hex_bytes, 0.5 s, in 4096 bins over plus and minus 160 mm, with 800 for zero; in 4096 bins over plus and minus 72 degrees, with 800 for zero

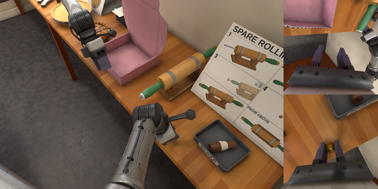R 90 647 315, 46 88 13, 31 -2 -95, 24. L -158 559 559, 36 82 -45, 51 -58 -64, 42. Base. Camera 683, -2 80 60, 100 2 0

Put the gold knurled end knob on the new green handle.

6AD5EA68B822A0D6FDFEE8008008008008008008E7800800800
